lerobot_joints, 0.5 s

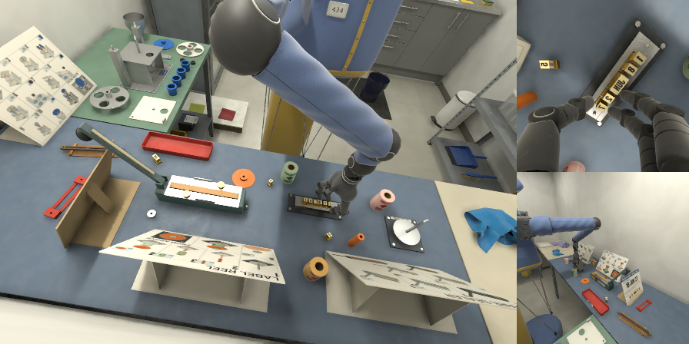R joints 96 18 -123 109 -60 -5 -22, 644 -26 52, 1 -1 -100, -94 -35 0, 32, tips 0 -26 176, 15 39 178, -15 19 177. Torso joints 846. Base. Camera 1024 -411 825, -56 13 -82, 7 99 11
{"j1.pos": 95.7, "j2.pos": 18.4, "j3.pos": -123.0, "j4.pos": 109.4, "j5.pos": -59.5, "j6.pos": -5.3, "j7.pos": -22.4, "grip.pos": 21, "thumb_x.pos": 0.0, "thumb_y.pos": -25.9, "thumb_z.pos": 175.9, "index_x.pos": 15.2, "index_y.pos": 38.6, "index_z.pos": 178.4, "middle_x.pos": -15.2, "middle_y.pos": 19.5, "middle_z.pos": 176.9, "t1.pos": 846.4, "forward.pos": 0.0, "left.pos": 0.0, "turn_left.pos": 0.0}

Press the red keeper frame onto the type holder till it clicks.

{"j1.pos": 98.2, "j2.pos": 19.7, "j3.pos": -122.7, "j4.pos": 111.4, "j5.pos": -60.2, "j6.pos": -3.8, "j7.pos": -21.9, "grip.pos": 22, "thumb_x.pos": 0.0, "thumb_y.pos": -26.6, "thumb_z.pos": 176.0, "index_x.pos": 15.2, "index_y.pos": 39.3, "index_z.pos": 177.9, "middle_x.pos": -15.2, "middle_y.pos": 21.8, "middle_z.pos": 177.6, "t1.pos": 842.1, "forward.pos": 0.0, "left.pos": 0.0, "turn_left.pos": 0.0}
